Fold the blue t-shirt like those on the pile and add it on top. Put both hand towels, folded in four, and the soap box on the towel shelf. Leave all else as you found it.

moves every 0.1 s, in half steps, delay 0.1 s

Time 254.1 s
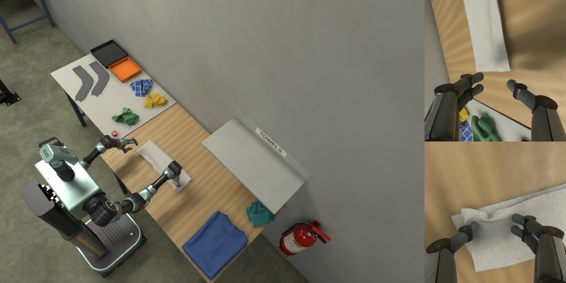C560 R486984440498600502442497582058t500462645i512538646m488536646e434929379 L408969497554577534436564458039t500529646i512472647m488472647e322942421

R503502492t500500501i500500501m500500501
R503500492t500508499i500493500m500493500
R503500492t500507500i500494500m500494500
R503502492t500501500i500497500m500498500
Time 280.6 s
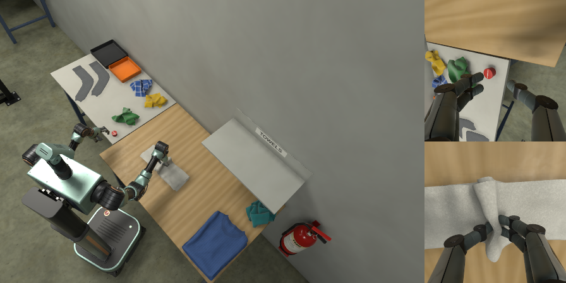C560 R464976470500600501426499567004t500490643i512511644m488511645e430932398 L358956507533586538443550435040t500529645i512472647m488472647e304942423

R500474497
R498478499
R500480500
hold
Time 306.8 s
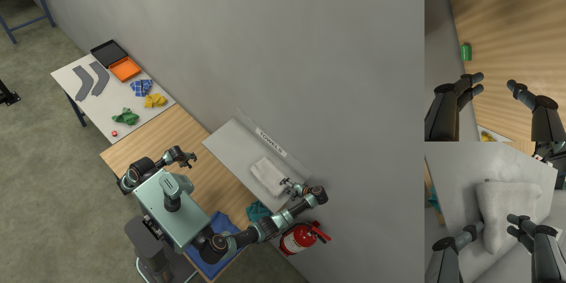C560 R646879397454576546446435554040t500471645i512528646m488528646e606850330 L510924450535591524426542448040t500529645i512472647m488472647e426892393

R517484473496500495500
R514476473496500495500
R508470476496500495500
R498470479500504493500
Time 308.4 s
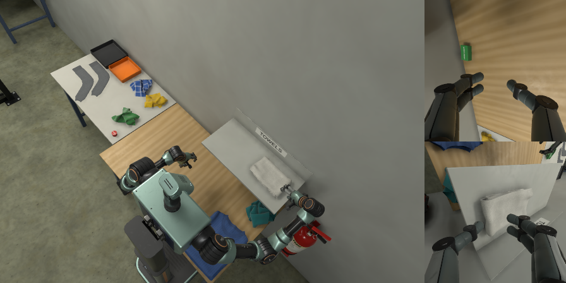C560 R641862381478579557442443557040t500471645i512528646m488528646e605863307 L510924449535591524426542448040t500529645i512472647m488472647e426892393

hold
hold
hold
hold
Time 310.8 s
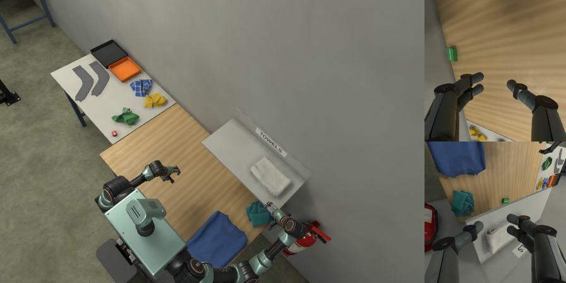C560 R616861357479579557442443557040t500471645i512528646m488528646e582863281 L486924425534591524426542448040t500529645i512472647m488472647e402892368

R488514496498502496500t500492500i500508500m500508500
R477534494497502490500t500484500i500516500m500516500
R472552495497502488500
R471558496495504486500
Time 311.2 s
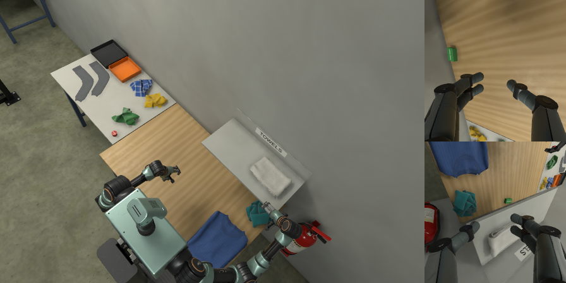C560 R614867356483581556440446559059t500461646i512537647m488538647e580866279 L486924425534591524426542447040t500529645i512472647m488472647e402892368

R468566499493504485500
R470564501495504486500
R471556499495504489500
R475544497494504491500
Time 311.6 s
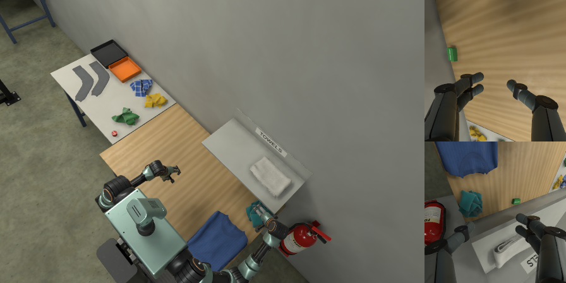C560 R609880356492584554437454562071t500455645i512543646m488544646e572875274 L486924425534591524426542447040t500529645i512472647m488472647e402892368

R485524497
R494506498500500497500
hold
hold
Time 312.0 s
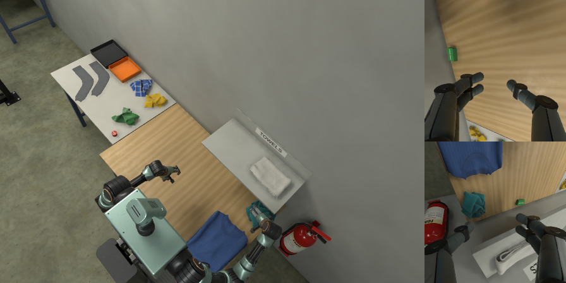C560 R606885356496585552436458564071t500455645i512544646m488544646e568879273 L486924425534591524426542447040t500529645i512472647m488472647e402892368

hold
hold
R498500499 L498500499
R498508499e502510501 L498508499e502512501
R497522498e502524501 L498520499e502524501
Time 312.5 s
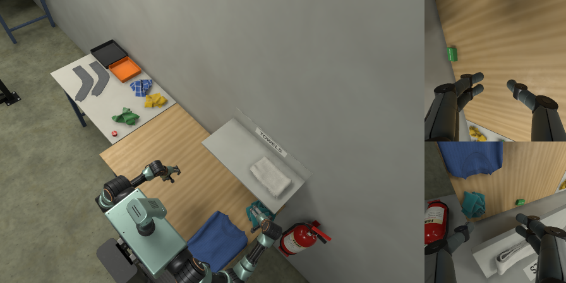C560 R606885356496585552436458564071t500455645i512544646m488544646e568879273 L486924425534591524426542448040t500529645i512472647m488472647e402892368

R497532498e502536501 L498532499e500536503
R498540499e499542502 L498542499e501542498
R498550499e497546500 L498552499e502544494
R498550499e496546499 L497550498e502544494
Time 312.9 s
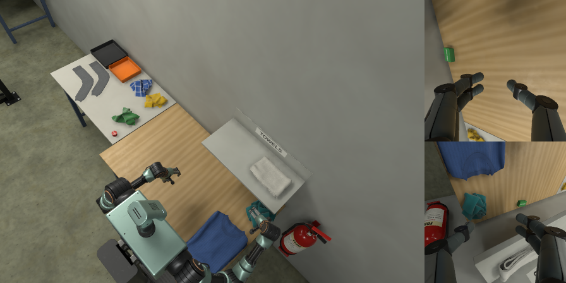C560 R606892356496585552436458564071t500455645i512544646m488544646e567886273 L486931425535591524426542448040t500529645i512472647m488472647e402899368

R498546499e499544502 L497544498e501544498
R498538499e502542501 L498540499e502542501
R498538499e502540501 L498540499e502542501
R498540499e500542500 L498540499e502542501
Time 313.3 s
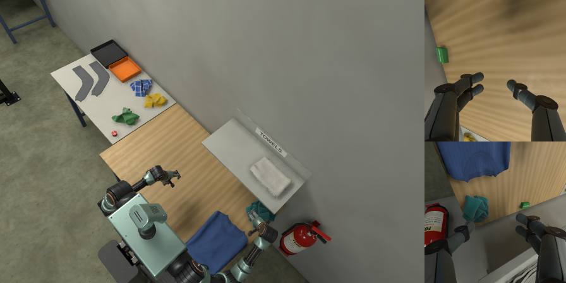C560 R606903356496585552436458564071t500455645i512544646m488544646e567896273 L486941425534591524426542447040t500529645i512472647m488472647e402908367

R498538499e502542501 L498538499e502542501
R497540498e500542503 L498540499e502544501
R498540499e500542503 L498540499e502544501
R498540499e500542503 L498540499e502542501
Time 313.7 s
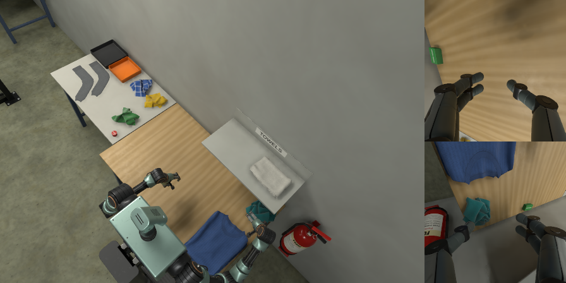C560 R606913356496585552436458564071t500455645i512544646m488544646e567907273 L486951425534591524426542447040t500529645i512472647m488472647e402919367

R498540499e500542503 L498540499e502542501
R498540499e500542500 L498542499e502542501
R498540499e500542500 L498540499e502542501
R497540498e502542501 L498540499e502542501
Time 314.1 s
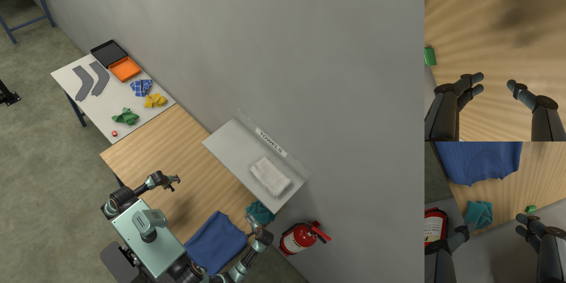C560 R606921356496585552436458564071t500455645i512544646m488544646e567914273 L486959425535591524426542447040t500529645i512472647m488472647e402926367

R497538498e502542501 L500538500e503542502
R498536499e503540502 L497536500e502542504
R498528499e506538505 L498528499e500542507
R498514499e506524505 L498516499e500528507
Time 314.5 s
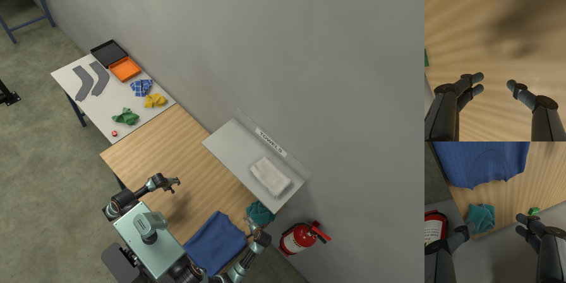C560 R606929356496585552436458564071t500455645i512544646m488544646e567923273 L486968425534591524426542447040t500529645i512472647m488472647e402935367

hold
hold
hold
hold
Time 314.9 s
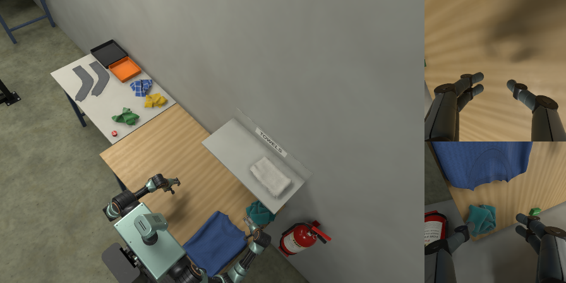C560 R606931356496585552436458564071t500455645i512544646m488544646e568926273 L486970425535591524426542448040t500529645i512472647m488472647e402939368

hold
R501516508494500498500
R506532519488498496500
R508542530482496497500
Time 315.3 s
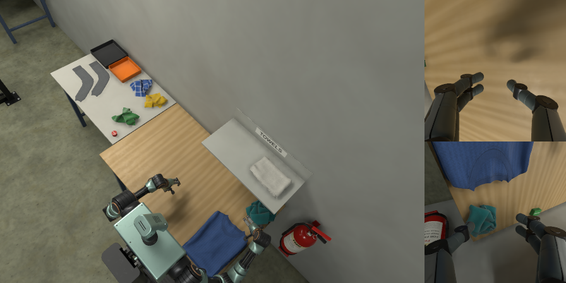C560 R607932356496586551436459565071t500455645i512544646m488544646e567926275 L486970425534591524426542448040t500529645i512472647m488472647e402939368

R510546534479496495500
R512554538476496492500
R514560542473496493500
R517560544476498492500
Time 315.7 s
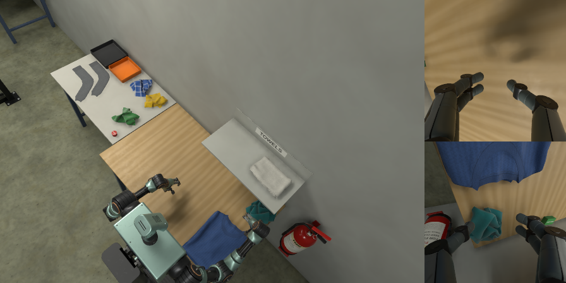C560 R609943363498592538432471568071t500455645i512544646m488544646e562928292 L486970425534591524426542447040t500529645i512472647m488472647e402939368

R519560546480498493500
R520554541482498494500
R517546537485500494500
R515538531489500495500
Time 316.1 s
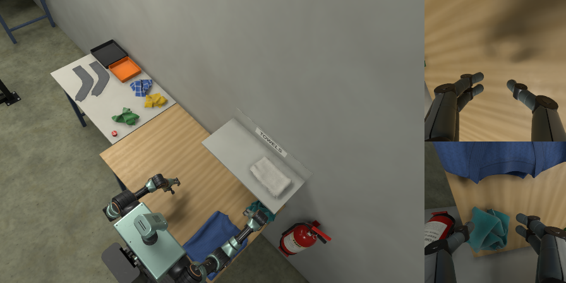C560 R613956373501597523430484570072t500455645i512544646m488544646e558925307 L486970425534591524426542447040t500529645i512472647m488472647e402939368

R512530524491500496500
R508516513
R502504504
hold
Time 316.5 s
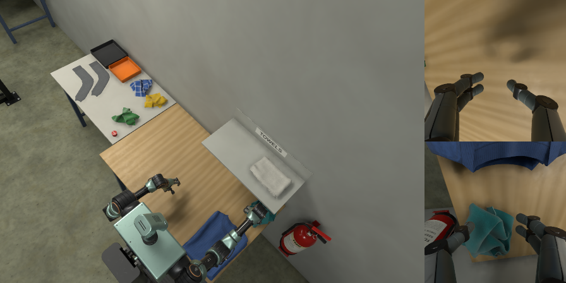C560 R616963378503599516430491570072t500455645i512544646m488544646e558920314 L486970425534591524426542447040t500529645i512472647m488472647e402939368

hold
R497502498497498498500t500504500i500496500m500496500 L500492500
R495506496492498497500t500512500i500488500m500488500 L502484501
R492508497488498496500t500512500i500488500m500488500 L502478501
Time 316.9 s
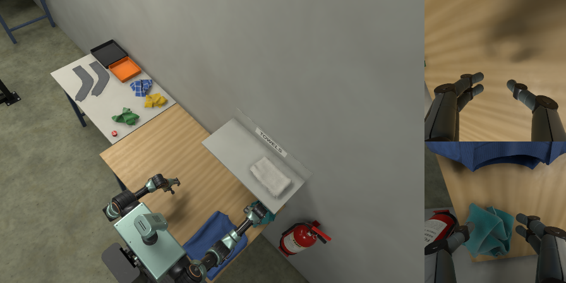C560 R616963378504599515429492570071t500456645i512543646m488543646e558921314 L486970425534591524426542447040t500529645i512472647m488472647e402939368

R492510497486496495500t500512500i500488500m500488500 L502476501
R490512497485494494500t500503500i500497500m500497500 L502472501
R489512495482496494500t500515497i500489498m500489498 L502470501
R489512495480496493500t500502500i500498500m500498500 L502468501
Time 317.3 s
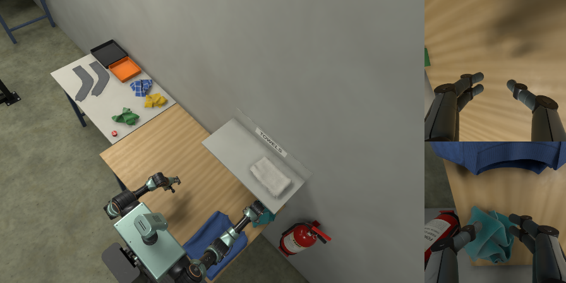C560 R614966378507600506427501568045t500469646i512531647m488531646e555920317 L487965426535591524426542448040t500529645i512472647m488472647e403938372

R490512497482496494500t500514496i500489498m500489498 L503468502
R491514496485496494500t500498501i500500501m500500501 L503470502
R491512496485496494500t500509498i500494499m500494499 L502474501
R492510494486496495500t500494502i500503501m500503501 L502478501
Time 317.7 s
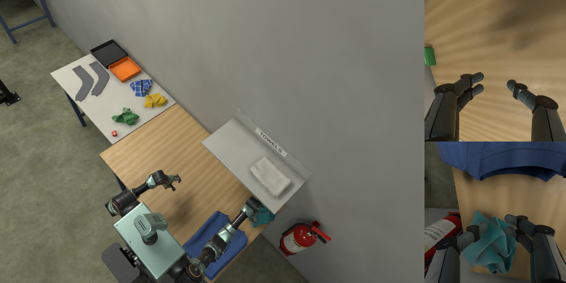C560 R612969377512599493426513565027t500479643i512523645m488523645e553918322 L487959426535591524426542447040t500529645i512472647m488472647e404938376

R492506497491498496500 L500482500
R495502496494498498500
L500494497
hold
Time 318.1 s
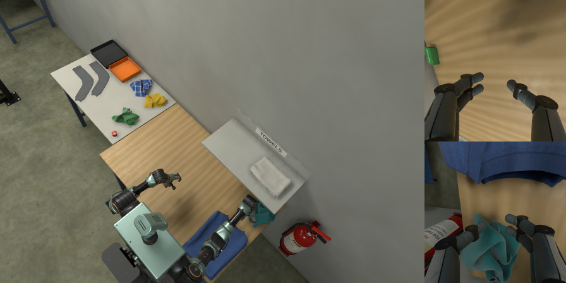C560 R611971376515598485425521562035t500473645i512525646m488526646e551918324 L488955427535591524426542447040t500529645i512472647m488472647e405937379

hold
hold
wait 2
R501500498
hold
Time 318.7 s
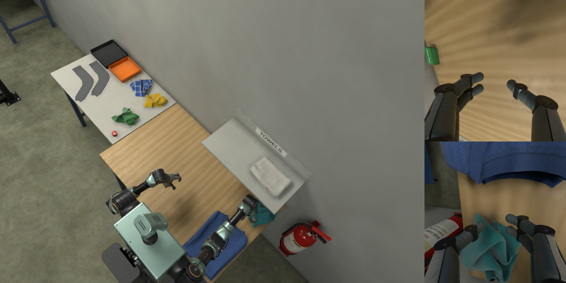C560 R611971376515598485424521562036t500473645i512526646m488526646e551918324 L488955427535591524426542447040t500529645i512472647m488472647e405937379

R500498497
hold
L498498499
B503503500
B512512500
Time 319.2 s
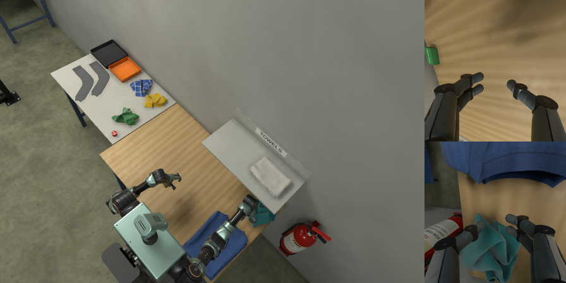C560 R611971376515598485424521562036t500473645i512526646m488526646e551917324 L488955427535591524426542447040t500529645i512472647m488472647e405937379

B523523500
B531531499
B532533499
R498500506 B526526500
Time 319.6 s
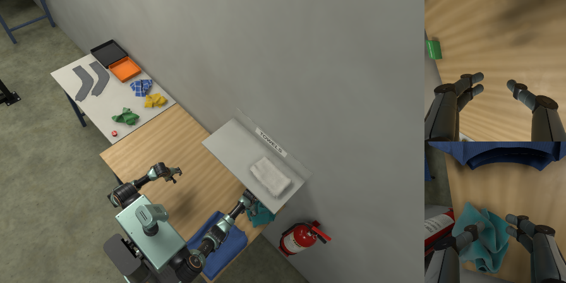C560 R612971389515598485425521562036t500473645i512526646m488526646e551917335 L488955441535591525426542448040t500529645i512472647m488472647e405938390

B515514500
hold
hold
hold
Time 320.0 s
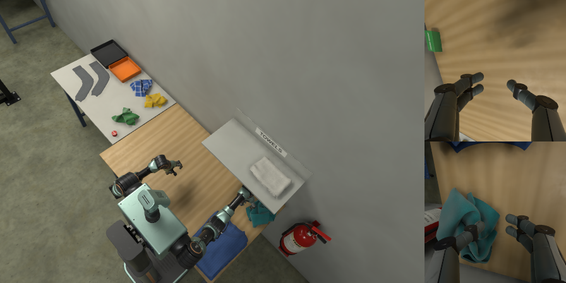C560 R611971398515598485425521562036t500473645i512526646m488526646e551918345 L488955449535591524426542448040t500529645i512472647m488472647e405937401

hold
hold
hold
hold
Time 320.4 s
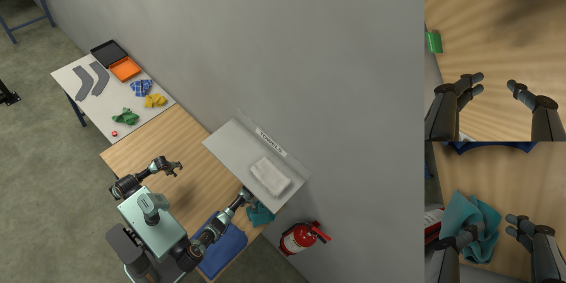C560 R612971397515598485425521562036t500473645i512526646m488526646e551917345 L488955449535591524426542448040t500529645i512472647m488472647e405937400

hold
hold
hold
R500512500502502501500t500499500i500501500m500501500
